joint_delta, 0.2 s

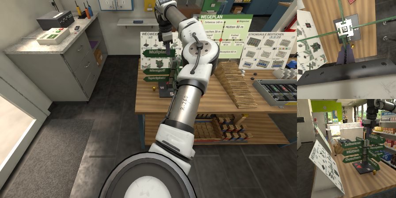R joints 32 111 -99 49 -80 100 105, 896 -128 1118, 1 -21 -98, -100 1 -1, 3. Torso joints 675. Base. Camera 247 -1 1463, 65 -1 -76, -2 -100 0

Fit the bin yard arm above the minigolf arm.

R508501503517502498509497 B500500500
